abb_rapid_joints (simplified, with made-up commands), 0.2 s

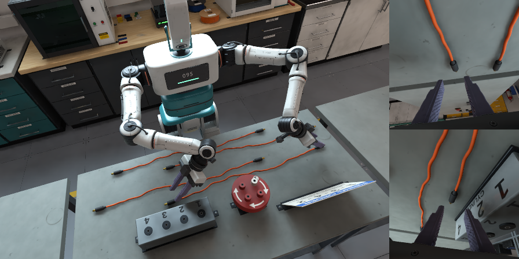R joints 84 12 -93 74 -122 115 -42, 545 -192 77, 14 -63 -76, 98 18 3, 44. L joints 105 48 -128 91 -118 93 -47, 506 505 76, 5 73 -68, -100 4 -3, 44. Torso joints 374. Base. Camera 970 -153 951, -64 12 -76, 28 96 -9
T_ROB_R: MoveAbsJ [83.9,11.9,-92.8,74.4,-121.7,115.1,-41.9], v10, fine, tool0;
T_ROB_R: g_MoveTo 43.7;
T_ROB_L: MoveAbsJ [104.7,48.2,-127.6,90.8,-117.8,93.4,-46.8], v10, fine, tool0;
T_ROB_L: g_MoveTo 44.0;
Set_torso [373.5];
Set_base [0.0,0.0,0.0];

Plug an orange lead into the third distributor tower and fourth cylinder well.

T_ROB_R: MoveAbsJ [84.5,10.6,-96.2,71.8,-119.7,114.0,-42.0], v80, fine, tool0;
T_ROB_L: MoveAbsJ [103.3,48.2,-128.1,89.1,-118.1,91.7,-48.5], v80, fine, tool0;
